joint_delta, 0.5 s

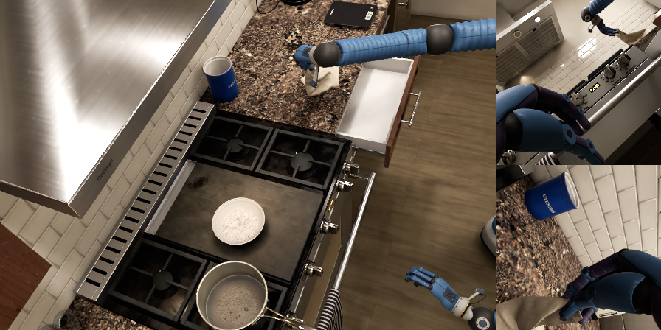R joints 77 37 -43 56 1 -103 40, 900 -681 1097, -29 -37 -88, 52 -84 19, 0, tips 14 36 143, 24 46 143, 6 47 142, -10 42 138. L joints 56 32 -74 62 4 39 56, 904 92 737, 38 -73 -56, -27 50 -83, 37, tips 15 -16 145, 23 -67 142, 6 -67 142, -11 -68 137. Torso joints 368. Camera 1418 565 2310, -9 -61 -79, -92 36 -17

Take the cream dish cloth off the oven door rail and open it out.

R503487495494522497523500t502520497i496488494m500494497r500500500 L501500500501500500501499t500499500i500501500r500500500 T499
